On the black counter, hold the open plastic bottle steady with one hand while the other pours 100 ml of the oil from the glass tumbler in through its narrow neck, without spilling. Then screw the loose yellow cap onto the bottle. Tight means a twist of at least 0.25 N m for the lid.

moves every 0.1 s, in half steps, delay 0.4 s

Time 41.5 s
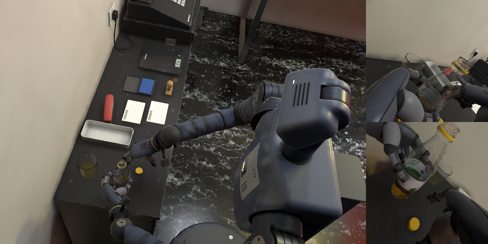C553 R499806418500600500400501498096t515488623i524606624m506606626r490540569l479539560e596756453 L482797397537535586592500461052t515488624i524422625m506421625r490457556l478458551e550764303

R502534499t500508500i500489500m500488500
R502526499t500506500i500496500m500495500
R500520500t500504500i500497500m500496500
Rt500499500i500499500m500499500
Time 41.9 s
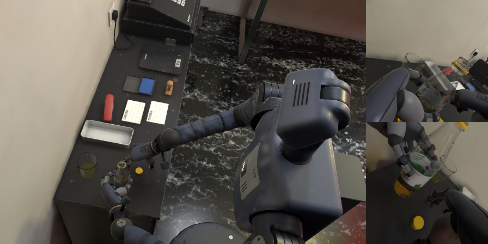C553 R499812418501600500400501497071t515504624i524590626m506590625r490540566l479539559e596757451 L482797397537535586592500461052t515488624i524422625m506421625r490457556l478458551e550764303

R500504500t500507499i499495499m500495499r500501499l500500499
Rt500501500i500499500m500499500r500501500l501500500
R500502500498500501500t500510499i500495499m500495499r500500499l500500499
Rt500499500i500501500m500501500r500500501l500500501
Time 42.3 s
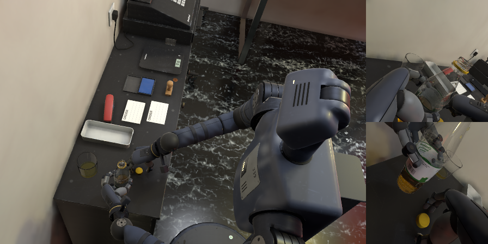C553 R499818418501600500400501497051t515514624i524580626m506580625r490540566l479539559e596758450 L482797397537535586592500461052t515488624i524422625m506421625r490457556l478458551e550764303

R500500500500500500500
hold
Rt500502500i500498500m500498500
Rt500504500i500496500m500496500
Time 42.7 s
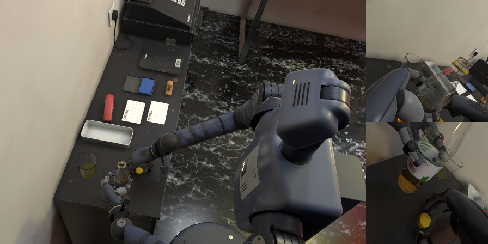C553 R499818417500600500400500497045t515517624i524577625m506577625r490540565l479539559e596758450 L482797397537535586592500461052t515488624i524422625m506421625r490457556l478458551e550764303

Ri500496500
Rt500504500i500496500m501496500
Ri500496500m501496500
Rt500503500i500496500m500496500
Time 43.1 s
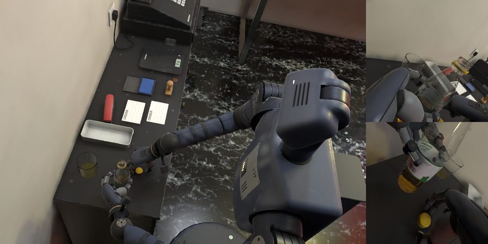C553 R499818417500600500400500497046t515516624i523577625m506577625r490540566l478539560e596758450 L482797397537535586592500461052t515488624i524422625m506421625r490457556l478458551e550764303

Rt500503500i500496500m500496500
Rt500503500i500496500m500496500
Rt500503500i500496500m500496500
Rt500503500i500496500m500496500
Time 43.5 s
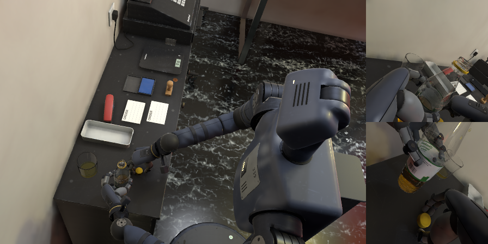C553 R499818417500600500400500497035t515521624i523572625m507572625r490540566l478539560e596758450 L482797397537535586592500461052t515488624i524422625m506421625r490457556l478458551e550764303

Rt500499500i500496500m500501500
Rt500501500i500501500m499500500
Rt500508498i500498499m500497499r500500499l501500499
Rt501514497i499496499m500494498r500500497l501500497
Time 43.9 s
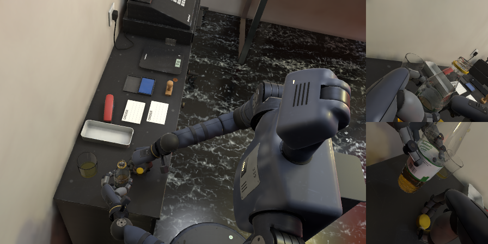C553 R499818417500600500400500497028t515524624i523567625m507567625r490540566l478539560e596758450 L482797397537535586592500461052t515488624i524422625m506421625r490457556l478458551e550764303

Rt500507499i500497499m500496499
Rt500507499i499496499m500495499r500500497l501500497 Lt498480497m501509498
Rt500509498i499495499r500500497l501500497
Rt501511498m500495498r500500497
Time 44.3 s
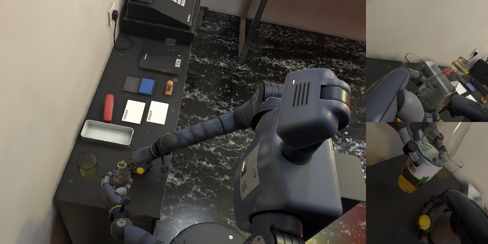C553 R499818417500600500400500497027t515524624i524566625m506567625r490540566l479539560e596758450 L482797397537535586592500461052t515488624i524422625m506421625r490457556l478458551e550764303

Rt501512498i500495499m500494498r500500497l500500498
R500500500500498500500t501513497i500494498r500500497l500500498
R501492502500482500500t501515496i499493498m500492497l500501498
R501480504500460500500t501516496i499492498m499491497r500501497
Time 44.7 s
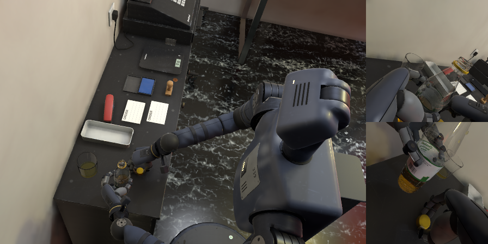C553 R499818417500600500400500497025t515525624i523565625m506566625r490540562l479539556e596758450 L482797397537535586592500461052t515488624i524422625m507421625r490457556l478458551e550764303

R503466508500448500500t501517496m499490497l500501499
R505458509500444500500t501519494i498491497m499489496l500501499
R505450509500440500500t502521493i498490497m500489496r499501499
R507442508498436501500t502522493i498489497m500488496l500501499
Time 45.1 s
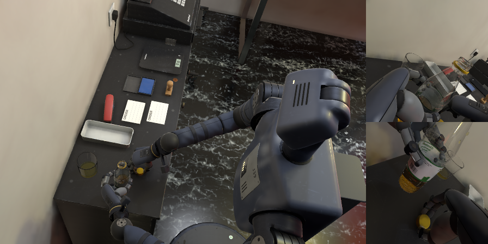C553 R499817417500600500401500488024t516526624i524565625m507566625r491540559l479540553e595755456 L482797397537534586592500461052t515488624i524422625m507421625r490457556l478458551e550764303

R507436508497432499500r499501499
R505432509499430498500m500488495r500502499 Lt499479497m499509498
R501430504499426498500
R499430498497422499500
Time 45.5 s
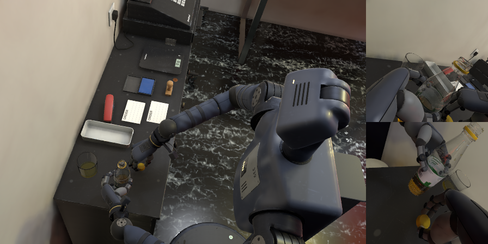C553 R500809419500600501412500453023t516526624i523564625m506566625r490541557l479541552e589744468 L482797397537535586592500461052t515488624i524423625m507421625r490457556l478458551e550764302

R494430494497418499500
R490430491498414501500
R489430487500410500500
R488432483499410498500
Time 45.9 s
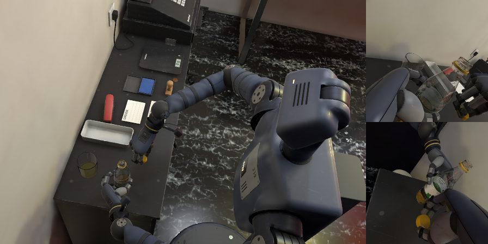C553 R501796421500600501446501416023t516526624i524564625m506565625r490543556l478541551e580731478 L482797397537535586592500461052t515488624i524423625m507421625r490457556l478458551e550764302

R485432480499410498500
R482434479499408498500
R480434477502410499500
R478436473502412499500e402444455
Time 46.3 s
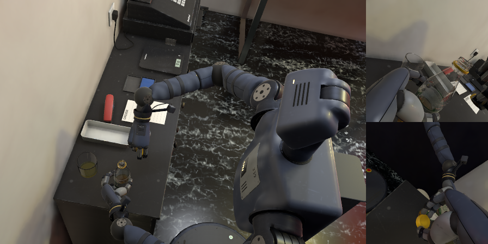C553 R500779419499600500512500401023t516526624i524564625m506565625r490543556l478541551e562728474 L482797397537535586592500461052t515488624i524423625m507421625r490457556l478458551e550764302

R478438472502414499500e404416460
R475442470502418499500e412402458 Lt500479497
R471454463500424500500e420412445
R465468459499428498500e428422431
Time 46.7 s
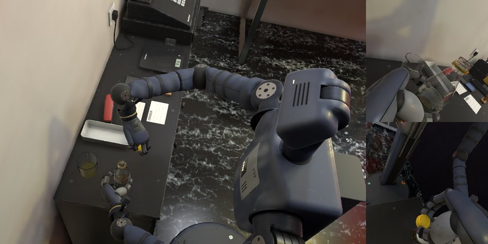C553 R496766414499600499570500429023t516526624i524564625m506565625r490543556l478541551e542721464 L482797397537535586592500461052t515488624i524423625m507421625r490457556l478458551e550764302

R465496459499430498500e439434426
R470522466500434500500e453450429
R478534472501438502500e464458436
R482532479501440502500e469456439
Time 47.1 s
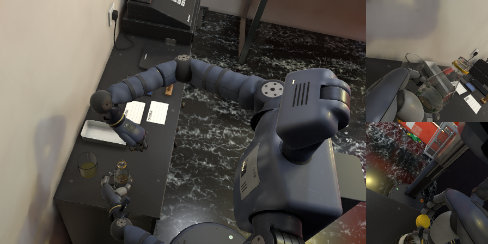C553 R491756408499600500596501474023t516526624i524564625m506565625r490543556l478541551e528706457 L482797397537535586592500461052t515488624i524423625m507421625r490457556l478458551e550764302

R486526484500444500500t500522493e479466450
R489520487500446500500
R493512492500464500500
R497504497500486500500
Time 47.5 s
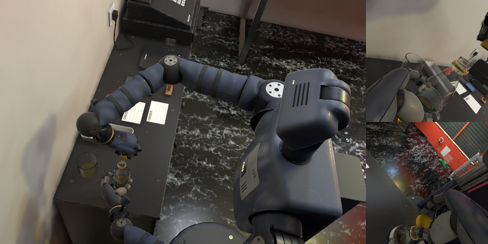C553 R485758401500600500597500522023t516526624i524564625m506565625r490543556l478541551e517695442 L482797397537535586592500461052t515488624i524423625m507421625r490457556l478458551e550764303

hold
hold
R500500500500500500500
hold
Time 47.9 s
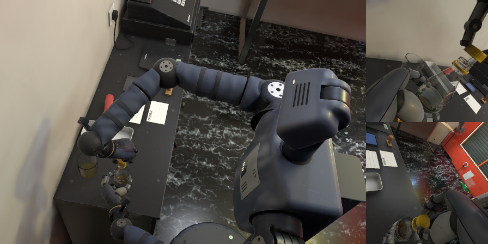C553 R482762398500600500583500556023t515526624i524564625m506566625r490543556l478541551e514691434 L482797397537535586592500461052t515488624i524422625m507421625r490457556l478458551e550764303

hold
hold
hold
hold
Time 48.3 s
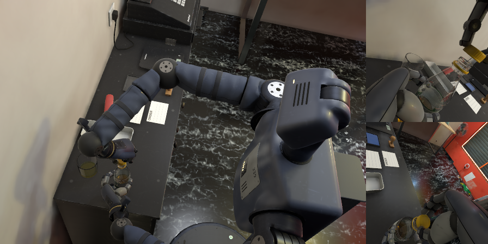C553 R482763398500600500583500556023t515526624i524564625m506566625r490543556l478541551e514691434 L482797397537535586592500461052t515488624i524423625m507421625r490457556l478458551e550764303

hold
hold
hold
hold
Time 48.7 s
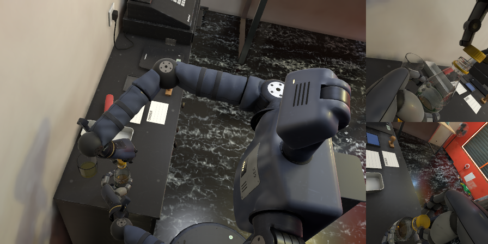C553 R483763398500600500583500556023t515526624i524564625m506566625r490543556l478541551e514691434 L482797397537535586592500461052t515488624i524423625m507421625r490457556l478458551e550764303

hold
R500504500
R500508500
R503512501
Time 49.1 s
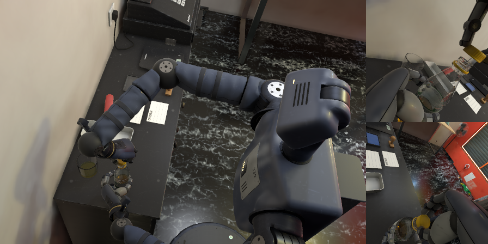C553 R483763398500600500583500556023t515526624i524564625m506566625r490543556l478541551e514691434 L482797397537535586592500461052t515488624i524423625m507421625r490457556l478458551e550764303

R501510502
R500510500
R500508500
R500508500
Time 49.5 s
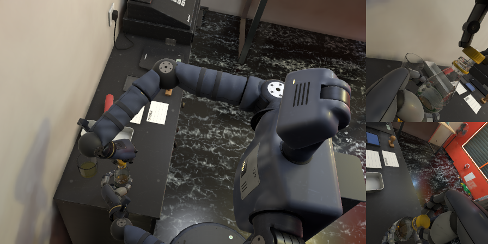C553 R483764398500600500583500556023t515526624i524564625m506566625r490543556l478541551e514691434 L482797397537535586592500461052t515488624i524423625m507421625r490457556l478458551e550764303

R500506500
R500508500t502522493i499490497
R500506500 Lt501479497
R500504500
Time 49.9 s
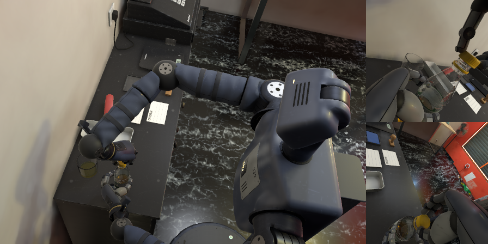C553 R483765398500600500583500556023t515526624i524564625m506566625r490543556l478541551e514692433 L482797397537535586592500461052t515488624i524423625m507421625r490457556l478458551e550764303

hold
hold
hold
hold
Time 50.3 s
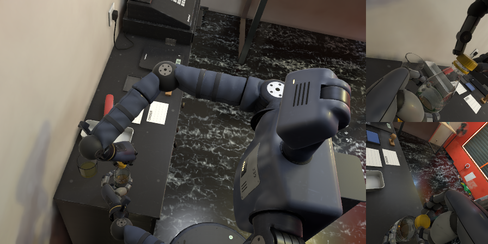C553 R483767398500600500583500556023t515526624i524564625m506565625r490543556l478541551e514693433 L482797397537535586592500461052t515488624i524423625m507421625r490457556l478458551e550764303

hold
hold
hold
hold
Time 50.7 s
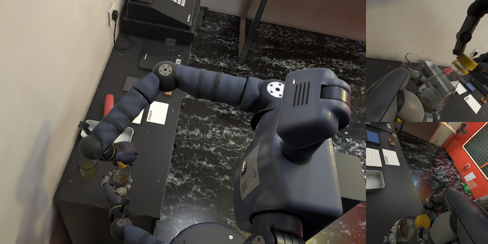C553 R483767398500600500583500556023t516526624i524564625m506565625r490543556l478541551e514693433 L482797397537535586592500461052t516488624i524423625m507421625r490457556l478458551e550764303

hold
hold
hold
hold
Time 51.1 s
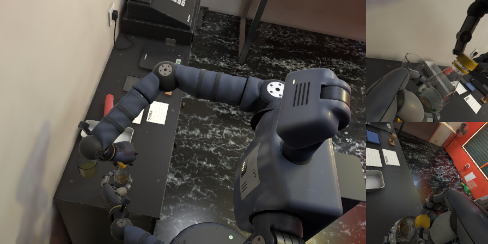C553 R483767398500600500583500556023t516526624i524564625m506565625r490543556l478541551e514693433 L482797397537535586592500461052t516488624i524423625m507421625r490457556l478458551e550764303

hold
hold
hold
hold
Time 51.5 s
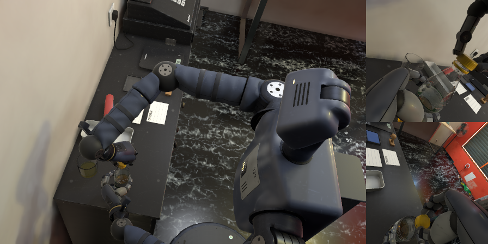C553 R483767398500600500583500556023t516526624i524564625m506565625r490543556l478541551e514693433 L482797397537535586592500461052t516488624i524423625m507421625r490457556l478458551e550764303

R500504500500518500500t503525492i498489497m499487495
R500504500500542500500t503527491i497488496m499486494
R500504500498566501500t503528490e506512517
R500504500498584501500i498487496
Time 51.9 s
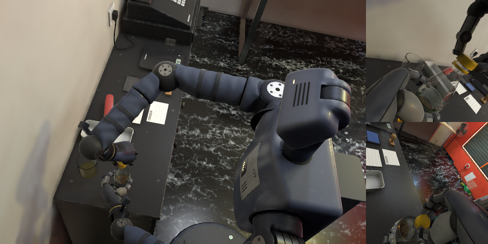C553 R483767398500600500583500556023t516526624i524564625m506565625r490543556l478541551e514693433 L482797397537535586592500461052t516488624i524423625m507421625r490457556l478458551e550764303

R500504500498594501500
R500504500500596500500e522514552
R500504500500596500500
R500504500498596501500
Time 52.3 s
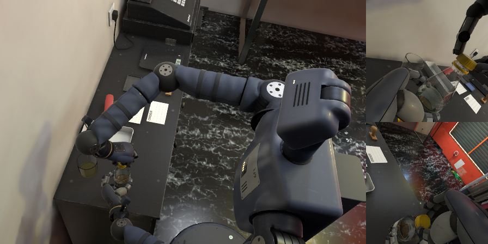C553 R483767398500600500595500532023t516526624i523564625m506565625r490543556l478541551e515695435 L482797397537535586592500461052t516488624i524423625m507421625r490457556l478458551e550764303

R500504500498596501500e545506578
R500504500498596501500
R500504500498596501500e553496575
R500504500498596501500
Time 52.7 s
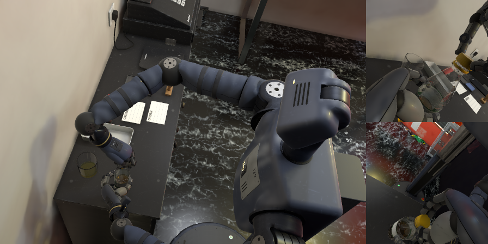C553 R483767398500600500591500457023t516527624i524564625m505565625r490543556l478541551e521698449 L482797397537535586592500461052t516488624i524423625m507421625r490457556l478458551e550764303

R498504501498596501500
R498504501498594501500e550480555
R498504501500588500500
R498504501500580500500e527456529
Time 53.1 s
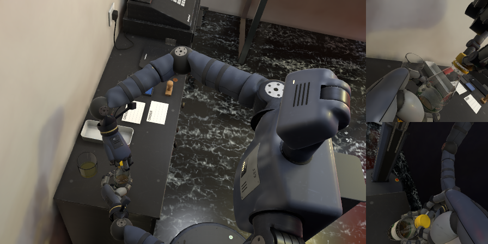C553 R483767397500600500550500413023t516526624i524564625m505565625r490543556l478541551e529698460 L482797397537535586592500461052t516488624i524422625m507421625r490457556l478458551e550764302

R498504501498572501500
R498504501498562501500e504452507
R500504500500556500500e501472504
R502504499499552498500e511508509 Le502502499
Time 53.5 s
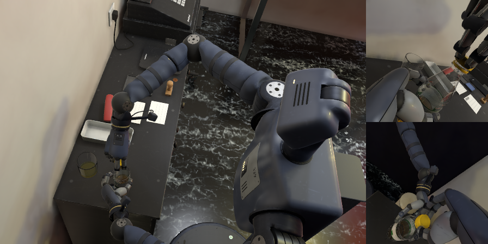C553 R483767397500600500479500402023t516527624i524564625m505565625r490543556l478541551e540691473 L482797397537535586592500461052t516488624i524422625m507421625r490457556l478458551e550764303

R502506499499558498500e522552516
R500506500500568500500e523576511
R499504503500576500500e512574498
R497504503500586500500
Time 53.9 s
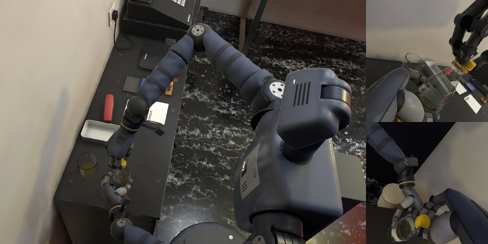C553 R483767397499600500443500418023t516527624i524564625m505565625r490543556l478541551e541685474 L482797397537535586592500461052t516488624i524422625m507421625r490457556l478458551e550764303

R496504501500594500500
R497504499501596502500
R498504501501590502500e455536448
R498504501502574499500
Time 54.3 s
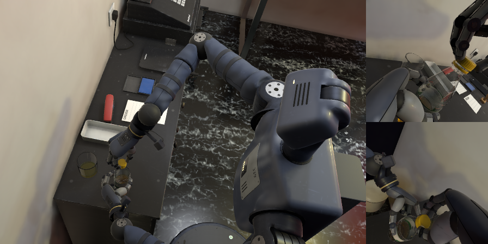C553 R483767397500600499409500460023t516527624i524564625m505565625r490543556l478541551e544700475 L482797397537535586592500461052t516488624i524422625m507421625r490457556l478458551e550764302

R499504503502552499500
R501504502500526500500
hold
hold
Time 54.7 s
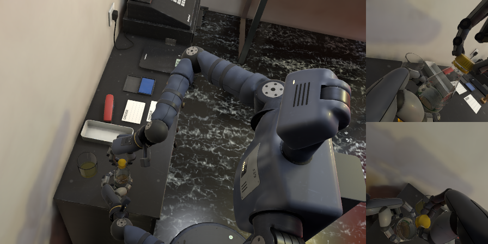C553 R483767397499600499401499517023t516527624i524564625m505565625r490543556l478541551e538707468 L482797397537535586592500461052t516488624i524422625m507421625r490457556l478458551e550764302

hold
R498504501501512497500
R498504501502524499500
R500504500500530500500
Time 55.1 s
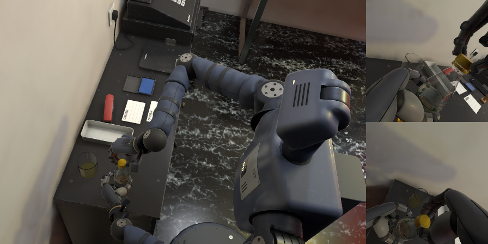C553 R483767397498600499408499539023t516527624i524564625m505565625r490543556l478541551e535710463 L482797397537535586592500461052t516488624i524422625m507421625r490457556l478458551e550764302

R500504500500530500500
R499504503500530500500
R499504503500530500500
R501504502501530497500
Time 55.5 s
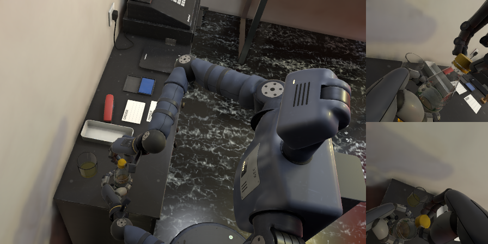C553 R482767397499600500412499547023t516527624i524564625m505565625r490543556l478541551e533711461 L482797397537535586592500461052t516488624i524422625m507421625r490457556l478458551e550764302

R501504502501530497500e485508475
R501504502500530500500
R501504502500530500500e483496476
R501504502500530500500t509528491m500484494e482488479
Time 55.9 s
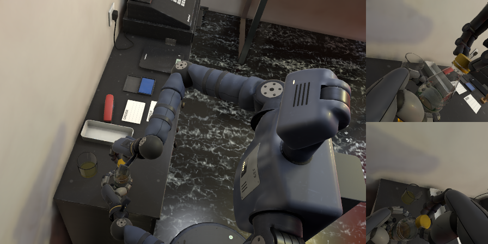C553 R482767397498600500423499564023t513527624i524563625m506566625r490543556l478541551e531714457 L482797397537535586592500460052t516488624i524422625m507420625r490457556l478458551e550764303

R499504503501528497500e480484479
R499504503501522497500
R501504502500516500500t511528490e490490489
R501504502500512500500
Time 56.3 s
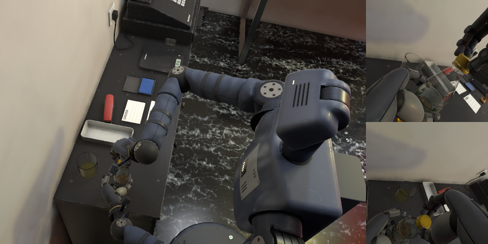C553 R482767397498600500438499579022t511527624i525562625m506567625r490543556l478541551e528715452 L482797397537535586592500460052t516488624i524422625m507421625r490457556l478458551e550764303

R501504502500512500500
R501504502499512498500t513528490i497488496e496498493
R501504502499512498500
R501504502500512500500e494490494
